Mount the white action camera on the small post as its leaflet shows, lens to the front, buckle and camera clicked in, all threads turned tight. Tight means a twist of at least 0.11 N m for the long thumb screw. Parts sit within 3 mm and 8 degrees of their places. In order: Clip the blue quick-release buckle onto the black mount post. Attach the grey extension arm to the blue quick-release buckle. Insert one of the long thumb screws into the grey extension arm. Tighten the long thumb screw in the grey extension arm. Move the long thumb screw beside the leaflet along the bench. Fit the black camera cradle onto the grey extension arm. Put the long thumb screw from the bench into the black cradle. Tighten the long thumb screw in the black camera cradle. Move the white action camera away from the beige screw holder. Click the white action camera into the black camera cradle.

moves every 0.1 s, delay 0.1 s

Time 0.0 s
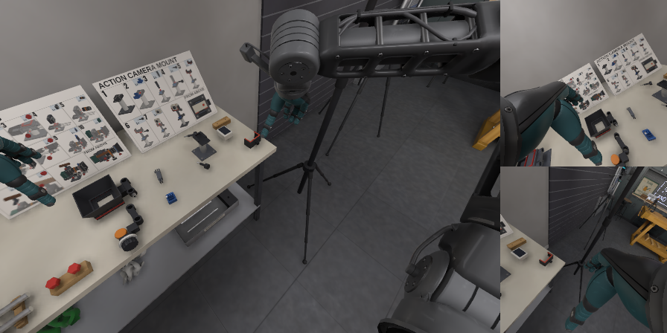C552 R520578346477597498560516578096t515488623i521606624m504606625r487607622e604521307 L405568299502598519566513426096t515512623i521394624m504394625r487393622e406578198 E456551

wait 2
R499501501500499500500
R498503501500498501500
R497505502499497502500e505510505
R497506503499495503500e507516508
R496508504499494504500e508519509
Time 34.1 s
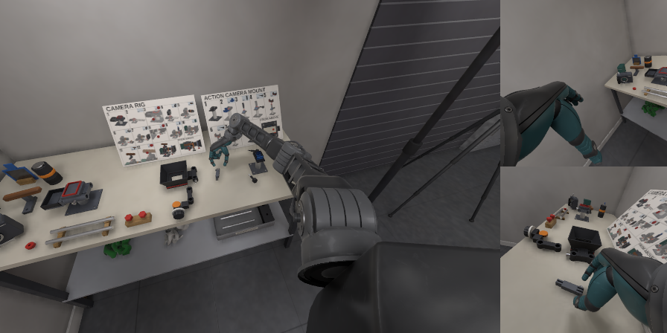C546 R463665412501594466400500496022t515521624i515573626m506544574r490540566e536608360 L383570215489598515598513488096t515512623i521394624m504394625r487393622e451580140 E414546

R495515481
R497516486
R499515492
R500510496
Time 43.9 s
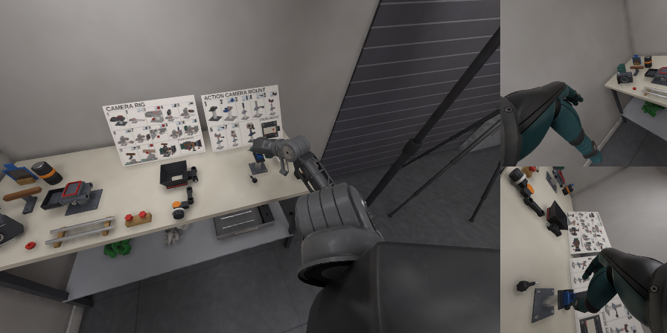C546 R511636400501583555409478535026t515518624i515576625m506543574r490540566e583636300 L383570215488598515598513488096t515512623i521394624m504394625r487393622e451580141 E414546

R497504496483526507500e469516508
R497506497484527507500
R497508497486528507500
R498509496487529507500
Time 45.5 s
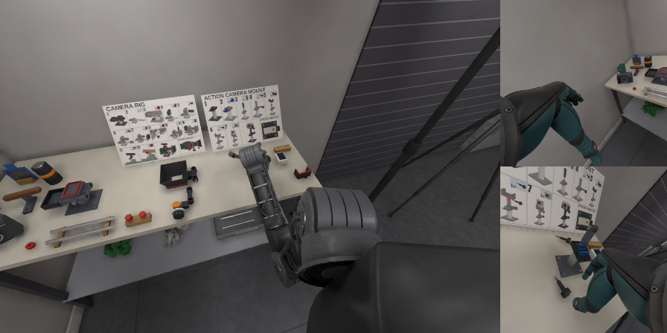C546 R509655392494600504547499588026t515518624i515576625m506543574r490540566e533651295 L383570215488598515598513488096t515512623i521394624m504394625r487393622e451580141 E414546

R500519495503528503500e495500498
R500517496503524502500e495499499
R500513497502518501500e495499499
R498509498502513501500e497499500
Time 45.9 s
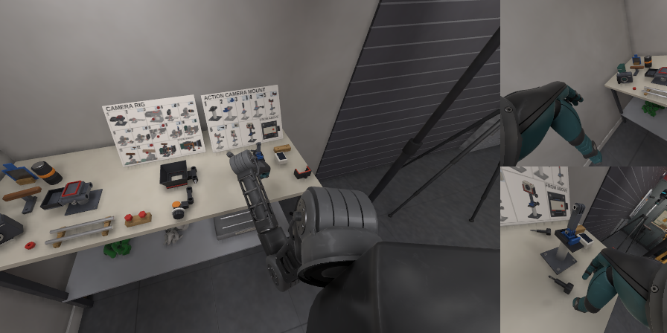C546 R509663390492599511580500561026t515518624i515576625m506543574r490540566e529651293 L383570215489598515598513488096t515512623i521394624m504394625r487393622e451580141 E414546

R499505499e501500501
hold
R501500500500500500500
hold
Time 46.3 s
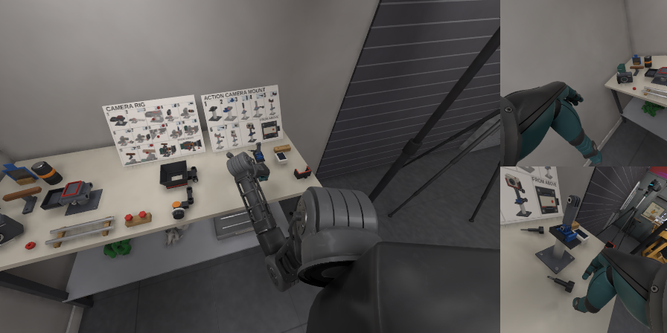C546 R508665390492599513584500554026t515518624i515576625m506543574r490540566e528651293 L383570215489598515598513488096t515512623i521394624m504394625r487393622e451580141 E414546

R500500500
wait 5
R497504508500502500500
R494508514499504500500
R494513514500504500500
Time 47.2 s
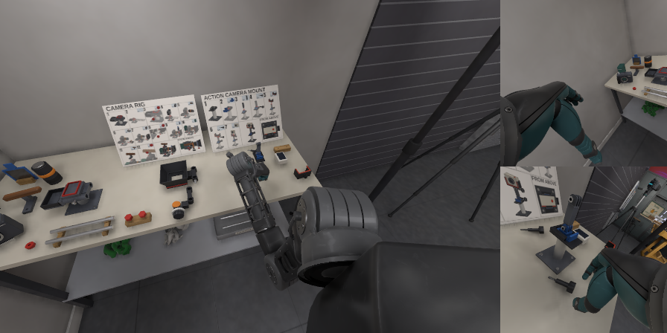C546 R508666392492599513585500552026t515518624i515576625m506543574r490540566e528651294 L383570215489598515598513488096t515512623i521394624m504394625r487393622e451580141 E414546

R497515508500502500500
R500513502
R500507501
hold
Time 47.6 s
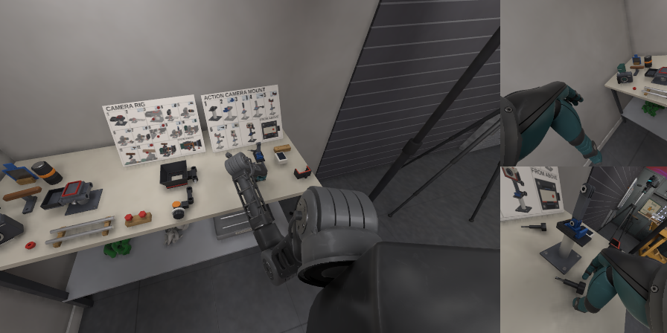C546 R506671395492599513587500550026t515518624i515576625m506543574r490540566e525650296 L383570215489598515598513488096t515512623i521394624m504394625r487393622e451580141 E414546

R500501500
hold
hold
hold
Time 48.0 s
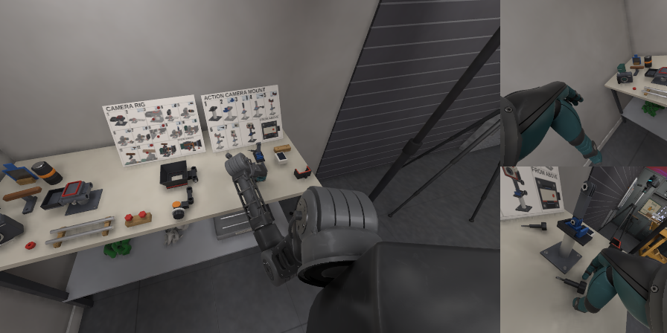C546 R506672395492599513587500550026t515518624i515576625m506543574r490540566e525650296 L383570215489598515598513488096t515512623i521394624m504394625r487393622e451580141 E414546

R500500499t500505500i500495500
hold
Ri500495500
Rt500504500i500495500
Ri500495500
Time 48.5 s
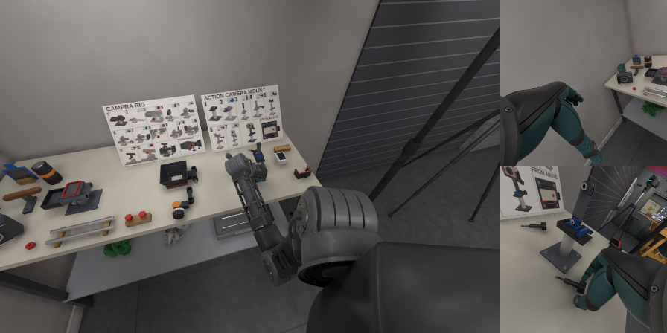C546 R506672394492599513587500550019t515523624i515571625m506543574r490540566e526650296 L383570215489598515598513488096t515512623i521394624m504394625r487393622e451580141 E414546

Rt500503500i500495500
Rt500503500i500494500
Rt500503500i500494500
Rt500503500i500494500
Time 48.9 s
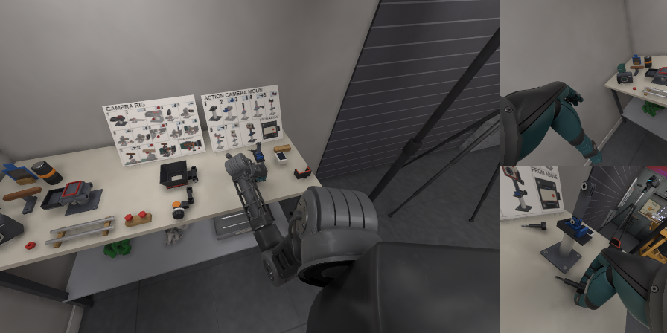C546 R506672394492599513587500550013t515526624i515565626m506543574r490540566e526650296 L383570215489598515598513488096t515512623i521394624m504394625r487393622e451580141 E414546

Rt500502500i500496499
Rt501509498i502490497m500500498r500500499
Rt501516495i503484494m500500497r500500497
Rt502519494i503483493m500500497
